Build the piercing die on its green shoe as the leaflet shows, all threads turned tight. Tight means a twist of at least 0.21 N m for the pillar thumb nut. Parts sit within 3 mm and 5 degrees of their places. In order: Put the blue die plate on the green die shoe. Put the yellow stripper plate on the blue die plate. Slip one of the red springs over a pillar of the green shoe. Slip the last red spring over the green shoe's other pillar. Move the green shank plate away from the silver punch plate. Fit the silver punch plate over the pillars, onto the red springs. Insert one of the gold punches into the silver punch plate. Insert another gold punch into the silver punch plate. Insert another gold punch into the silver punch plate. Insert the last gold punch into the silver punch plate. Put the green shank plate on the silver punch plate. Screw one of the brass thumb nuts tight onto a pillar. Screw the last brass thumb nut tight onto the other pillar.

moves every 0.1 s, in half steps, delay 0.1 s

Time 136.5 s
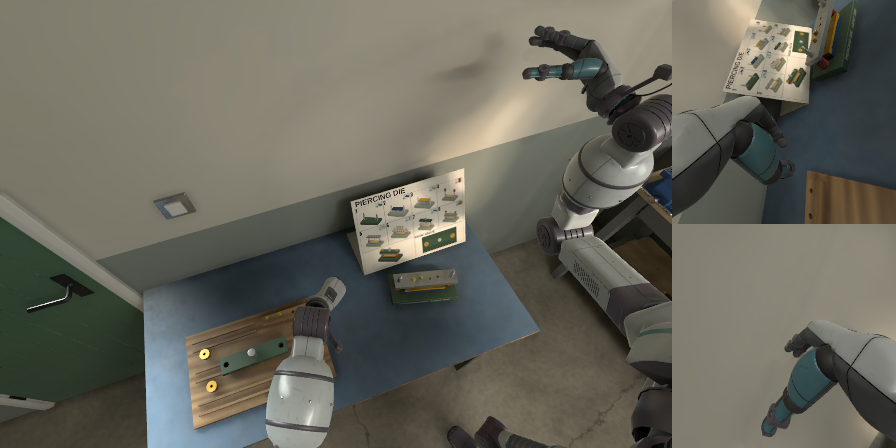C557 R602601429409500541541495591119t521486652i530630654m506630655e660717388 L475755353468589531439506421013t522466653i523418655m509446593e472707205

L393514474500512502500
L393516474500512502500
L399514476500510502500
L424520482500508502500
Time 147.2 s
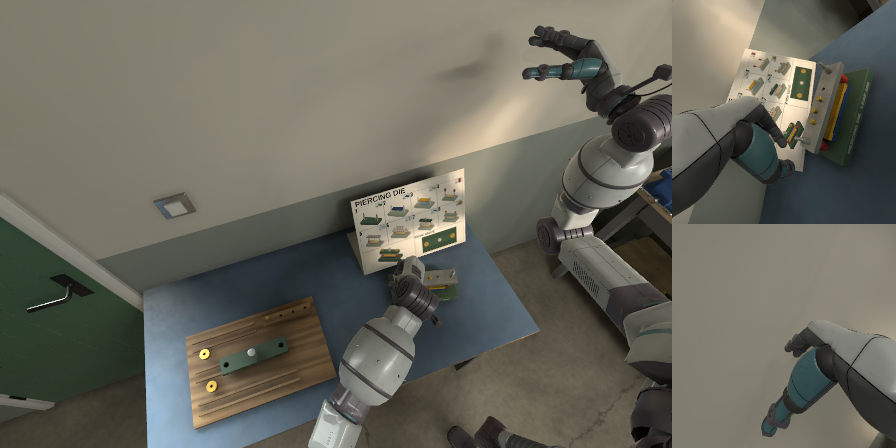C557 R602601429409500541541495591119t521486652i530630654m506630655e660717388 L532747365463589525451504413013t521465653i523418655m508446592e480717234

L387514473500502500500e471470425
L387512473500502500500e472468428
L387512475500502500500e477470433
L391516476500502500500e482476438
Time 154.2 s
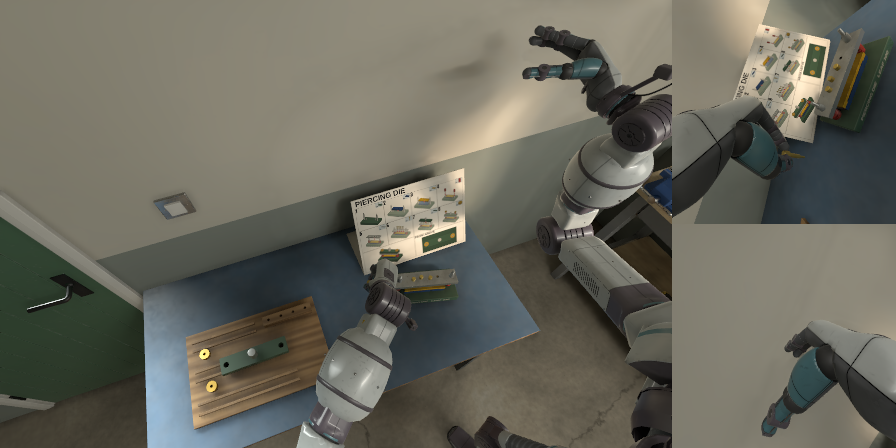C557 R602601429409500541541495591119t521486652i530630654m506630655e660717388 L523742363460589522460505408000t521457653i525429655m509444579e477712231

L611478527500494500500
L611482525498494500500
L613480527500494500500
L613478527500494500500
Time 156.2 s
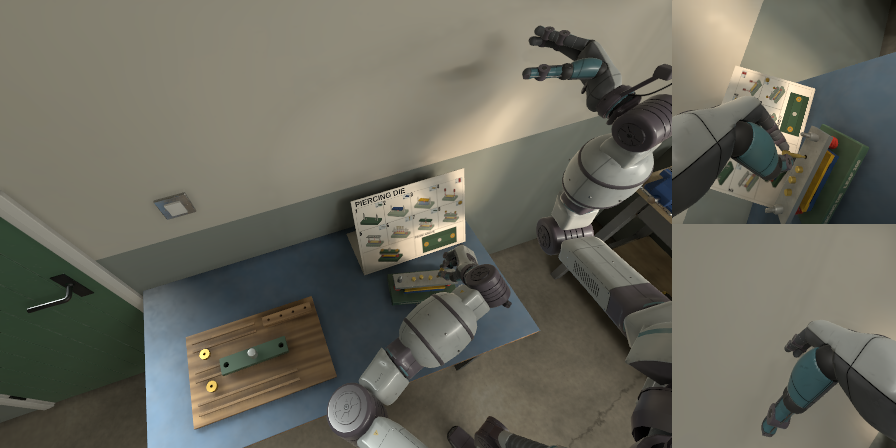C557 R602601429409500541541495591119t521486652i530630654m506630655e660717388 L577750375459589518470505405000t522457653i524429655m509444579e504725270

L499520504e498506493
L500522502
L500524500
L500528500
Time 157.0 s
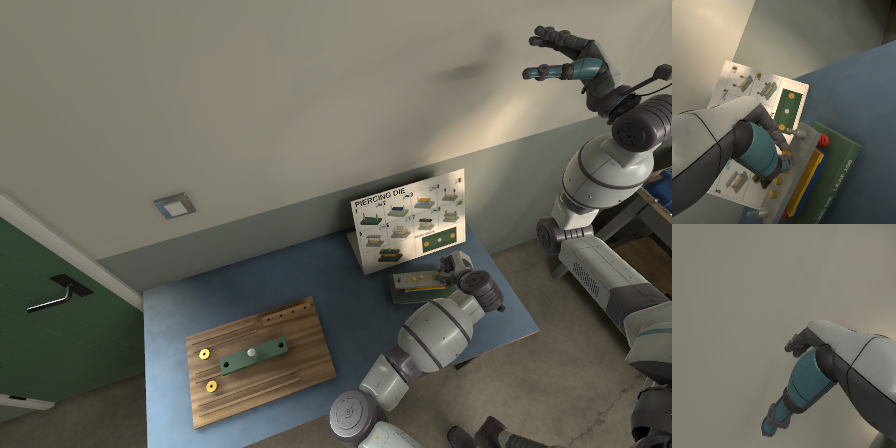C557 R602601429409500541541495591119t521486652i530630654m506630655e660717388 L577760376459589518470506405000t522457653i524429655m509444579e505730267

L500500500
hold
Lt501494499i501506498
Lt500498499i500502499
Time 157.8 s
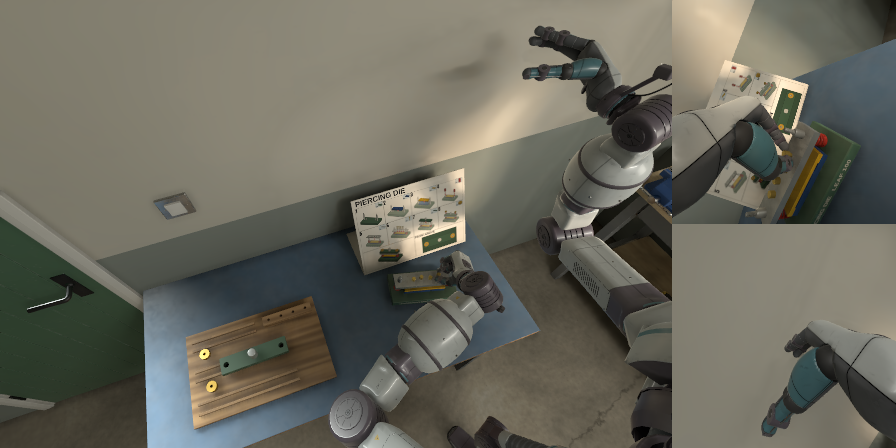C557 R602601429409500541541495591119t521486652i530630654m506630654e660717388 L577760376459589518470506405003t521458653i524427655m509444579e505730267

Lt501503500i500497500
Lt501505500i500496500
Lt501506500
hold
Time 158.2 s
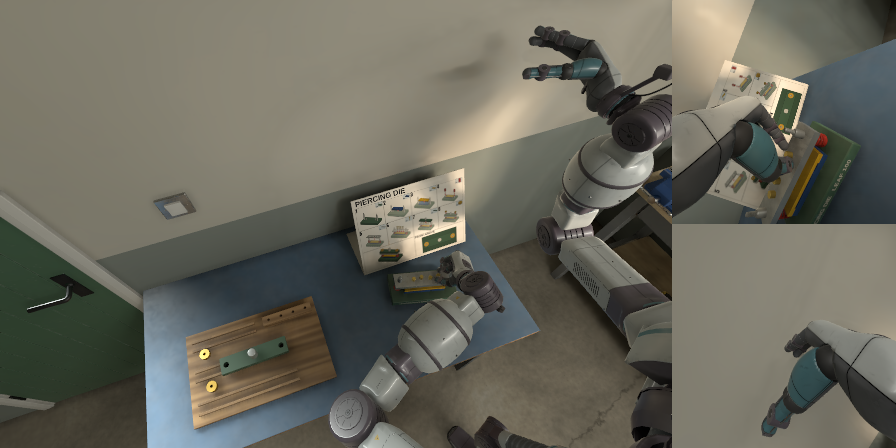C557 R602601429409500541541495591119t521486652i530630654m506630655e660717388 L577760376459589518470506405008t522462653i524423655m509444579e505730267

L500498500t500504500i499499500m500500501
L500486498t500505500i499497500m500499504
L501470496t500503501m500501508
L501460496t500499501m500501505e493478511
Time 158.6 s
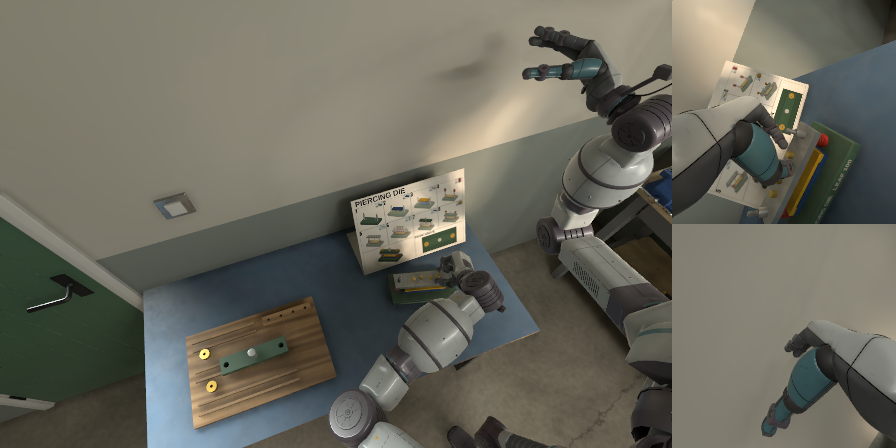C557 R602601429409500541541495591119t521486652i530630654m506630655e660717388 L577757375459589519470506405015t522467653i524420655m509444583e505729268

L500464498m500501508
L500476500m500501506
Lm500500506
hold
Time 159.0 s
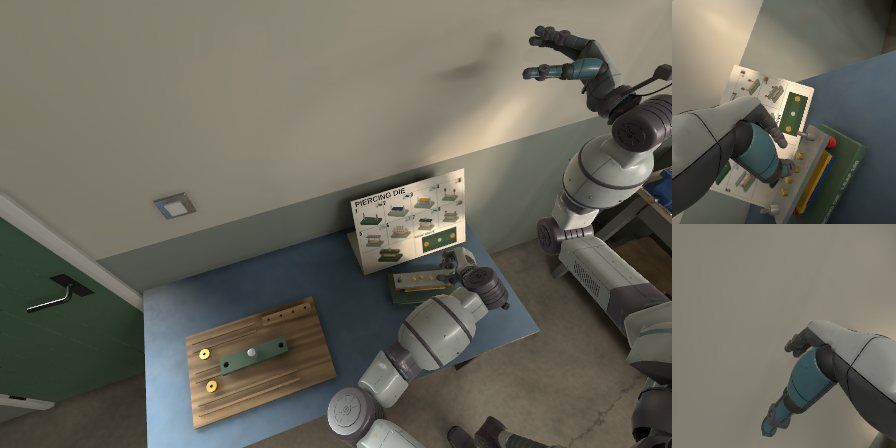C557 R602601429409500541541495591119t521486652i530630654m506630655e660717387 L577752375459589518470506405012t522465654i523420655m509446591e504726269

Lm500500502
hold
Lt499505501i500492502m500500506
Lt499519503i501478503m498494527
Lt499536501i504464501m497465552
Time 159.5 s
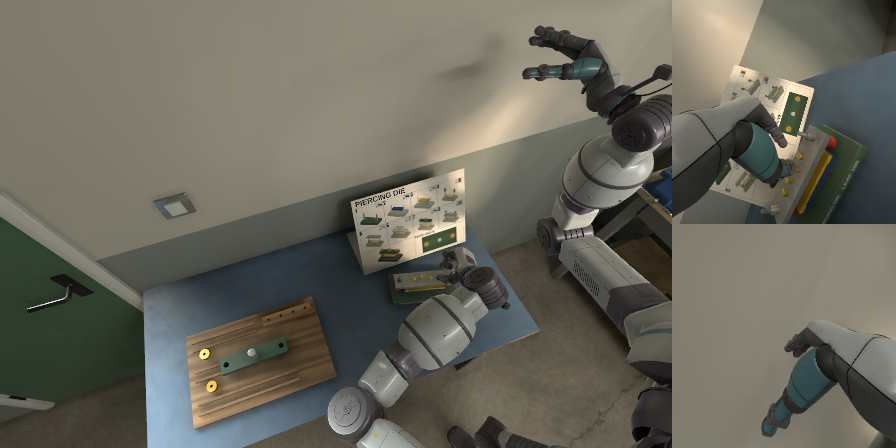C557 R602601429409500541541495591119t521486652i530630654m506630655e660717387 L577752375459589518470506405022t521471655i523411657m508446601e504726269

Lt500542497i507464498m500438553
Lt501532495i505474496m503438533
Li507485497m502458511
Lm501478500
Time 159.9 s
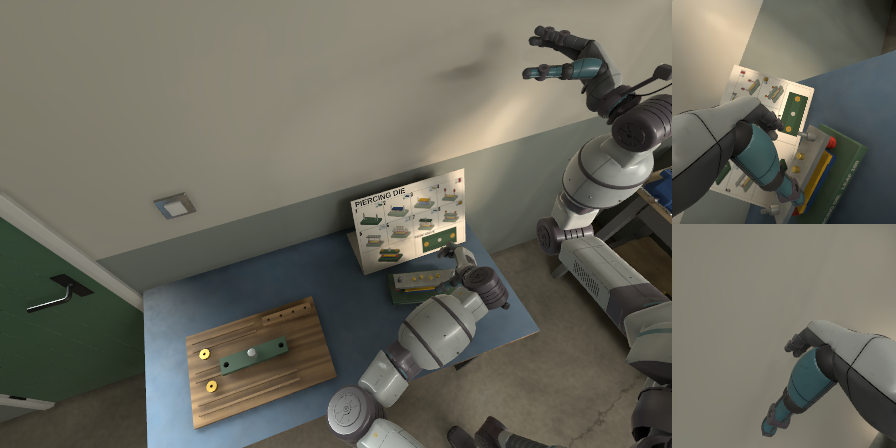C557 R602601429409500541541495591119t521486652i530630654m506630655e660717388 L577752375459589518470506405115t522512652i531374655m509380655e504726269

Lt500502500i503496499
Lm500495499
hold
hold
L494476499t500491501i500506501m500505500
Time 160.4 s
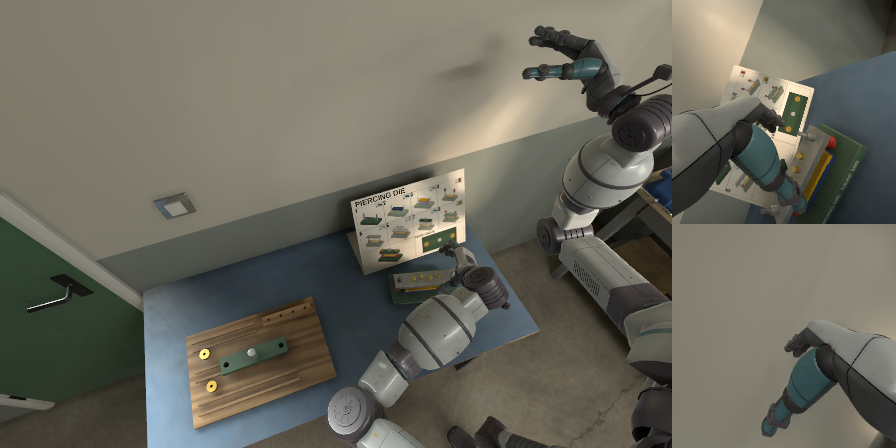C557 R602601429409500541541495591119t521486652i530630654m506630655e660717388 L577752375459589518470506405119t522514652i534370654m509370654e504726269

L483454494t500488501i500510501m500508500
L453454483500494498500t500486501i500511500m500511500
L421474469498488493500t500488500i500510500m500511500e454488450
L400494462498484491500t500489500i500510500m500511500e447494430
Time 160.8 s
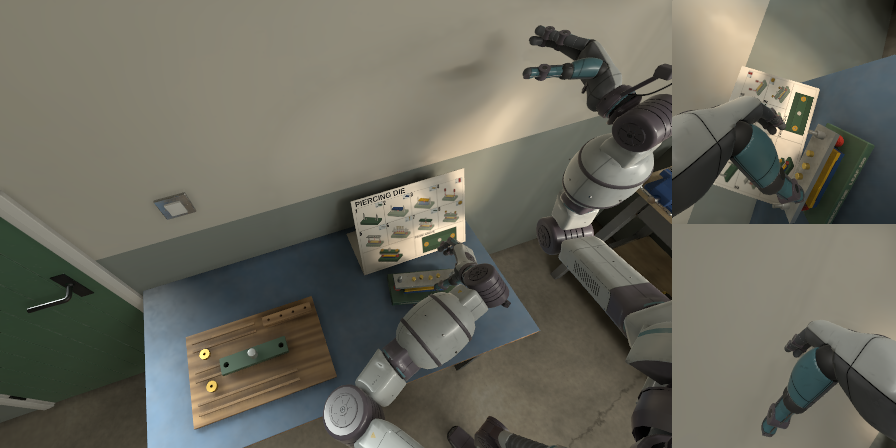C557 R602601429409500541541495591119t521486652i530630654m506630655e660717387 L571745373459590517473506404100t522501653i534382655m509379654e498723265

L392500460498484489500t499489500i500511500m500511500e447496420
L392508460498484491500t500489500i500511500m500511500e453498415
L392506460498484491500t500489500i500511500m500511500e455496413
L394506460498484491500t500489500i500511500m500511500e461494415
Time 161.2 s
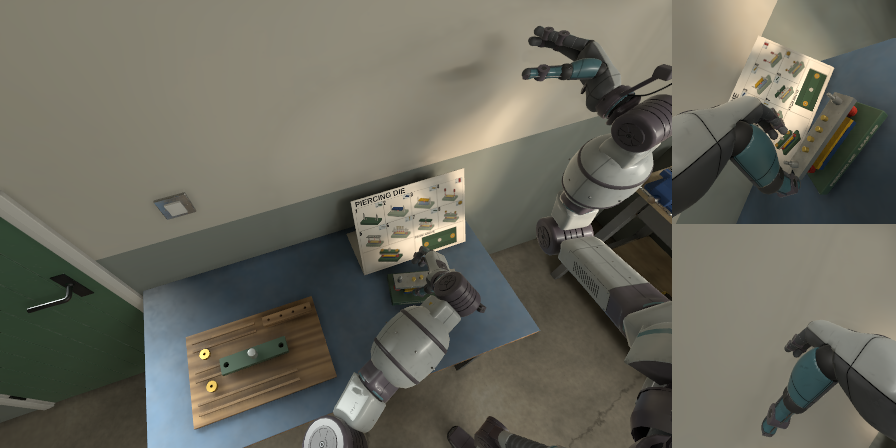C557 R601601429409500541541495591119t521486652i530630654m506630655e660717388 L549745364464593512484507402073t521487653i534395655m509393654e488722248

L393508458496484491500t500491500i500511500m500511500e463492415
L390506459498484491500t500491500i500511500m500511500e467488416
L390508459498484491500t500502500i500501500m500500501e471486417
L392510460498484491500t500498500i500502500m500501500e474486420
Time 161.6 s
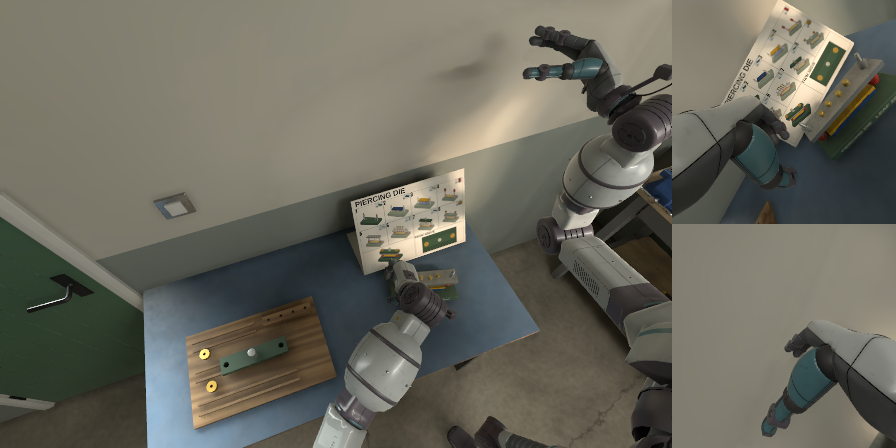C557 R602601429409500541541495591119t521486652i530630654m506630655e660717388 L528747356469595507495506400048t522476653i534408655m509407654e481720230

L392508460498484491500t500501500i500502500m500502500
L394506460498484491500t500496500i500505500m500506500
L392506460498484491500t500496500m500505500
L392506460498484491500t500498500i500501500m500501500
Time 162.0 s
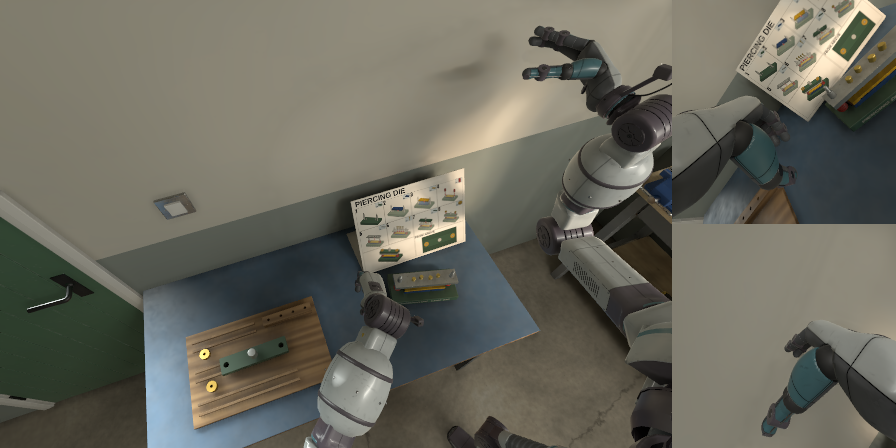C557 R602601429409500541541495591119t521486652i530630654m506630655e660717388 L506748348475597503507504400046t522476653i534411655m509409655e477717215

L393508458500484492500t500495499i500503499m500502499e488478429
L393508458502484492500t500499500i500501500m500502500e490476432
L393506458502484490500t500499500i500501500
L393510458502484490500t500496500i500502500m500503500
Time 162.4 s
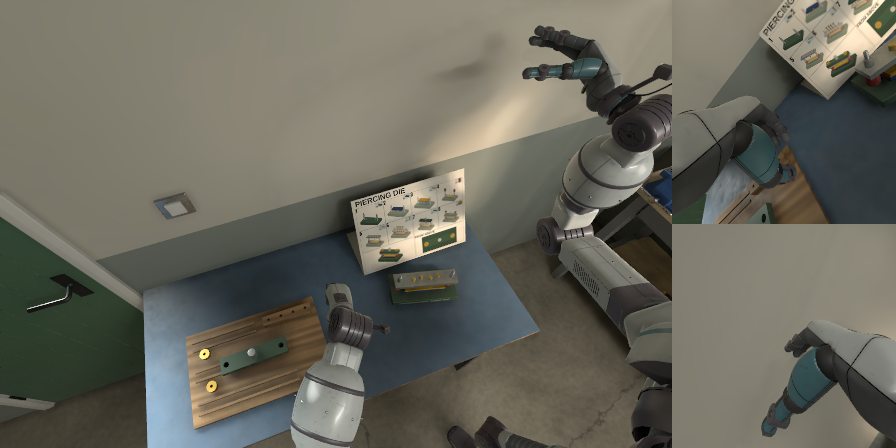C557 R602601429409500541541495591119t521486652i530630654m506630655e660717387 L484750339481598500518504402040t522472653i534413654m509411654e475713201

L392506460502484492500t500500501i500499500m500501500
L393508458502484492500m500499500
L393508458502484490500t500502500
L393508458502486490500m500499500e497478462
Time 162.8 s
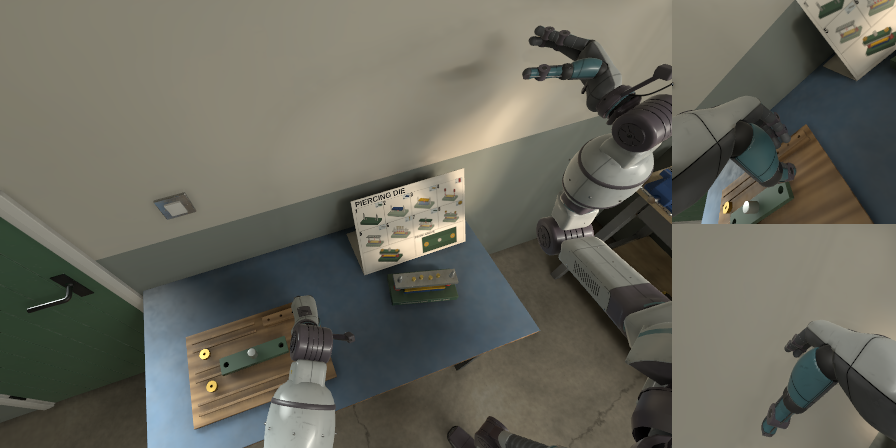C557 R602601429409500541541495591119t521486652i530630654m506630655e660717387 L462752330488599499529503404040t521472654i534412654m509412654e474710191

L393506458502484492500e495478470
L391506457502484492500
L395512458502484492500
L398516461502486492500
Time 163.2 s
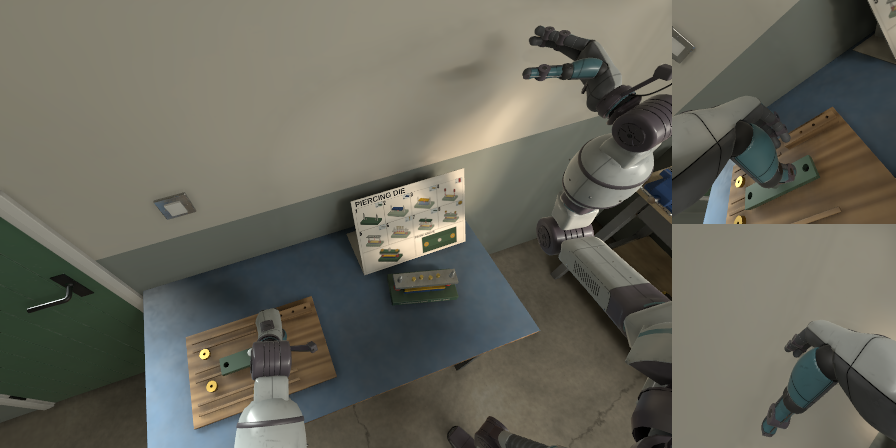C557 R602602429409500541541495591119t521486652i530630654m506630655e660717388 L441753322495600500540502408040t522472653i534412654m509412654e474707185

L411526466502486492500
L442540478
L472544489500496500500
L494530499
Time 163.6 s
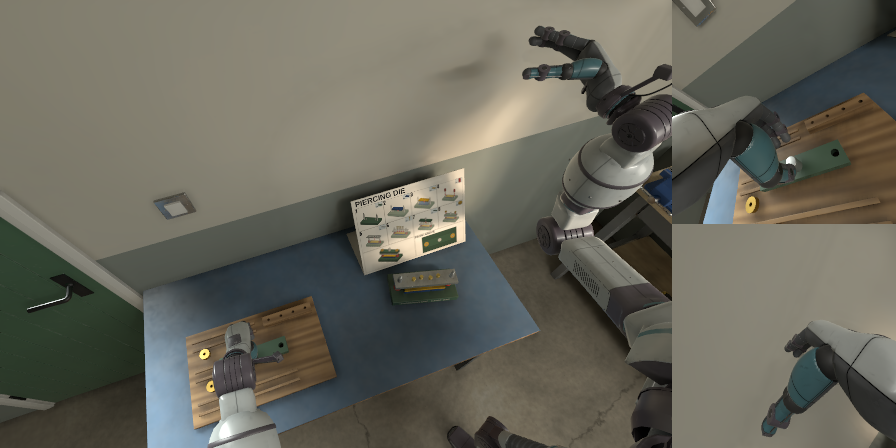C557 R602601429409500541541495591119t521486652i530630654m506630655e660717388 L425759316500600500547500412040t522472653i534412654m509412654e474708185

L500514500
hold
hold
hold
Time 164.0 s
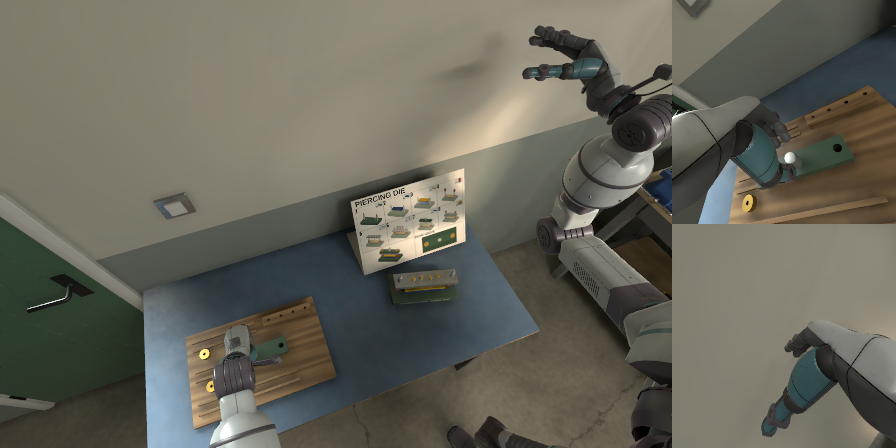C557 R602601429409500541541495591119t521486652i530630654m506630655e660717388 L425762316499600500547501412040t522472653i534412654m509412654e474709185

L500514498498500500500
L501528496497500497500
L501534496
L500528498e502504500
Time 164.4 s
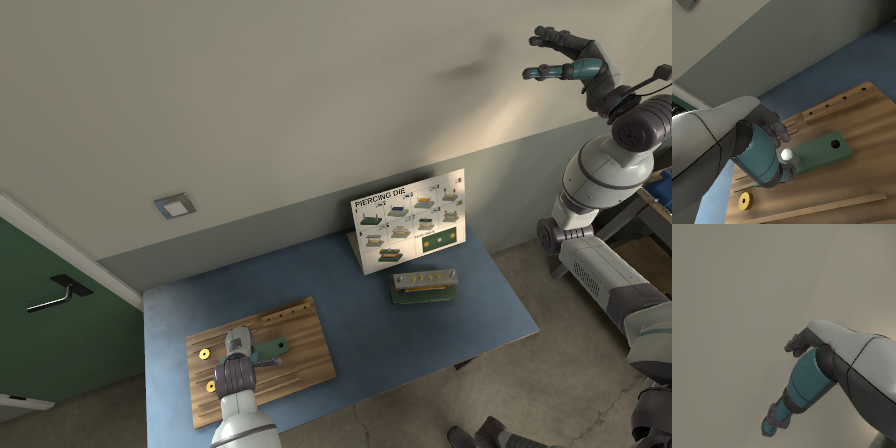C557 R602601429409500541541495591119t521486652i530630654m506630655e660717388 L425767315501600499547499412040t522472653i534412654m509412654e475710185

L500528500e502502500
L500526500
L500516500
hold
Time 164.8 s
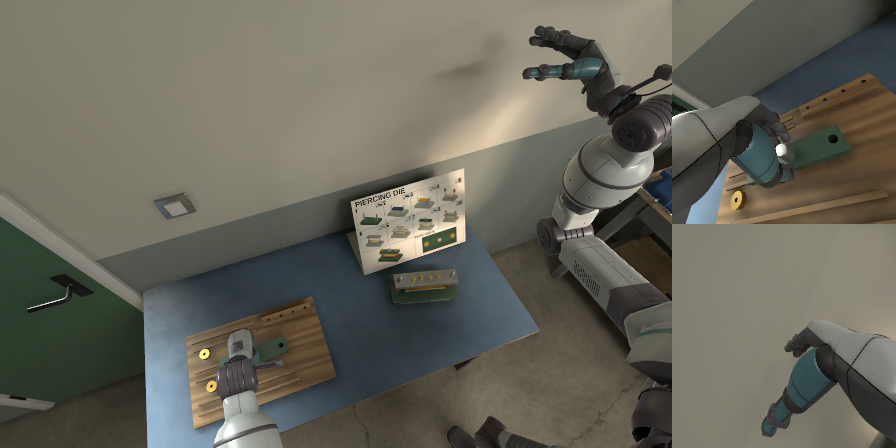C557 R602601429409500541541495591119t521486652i530630654m506630655e660717387 L425771315501600499547499412040t522472653i534412654m509412654e475711186

hold
Lt500497500i500503500m500503500
Lt500495500i500504500m500505500
Li500504500
Lt500496500i500504500m500505500
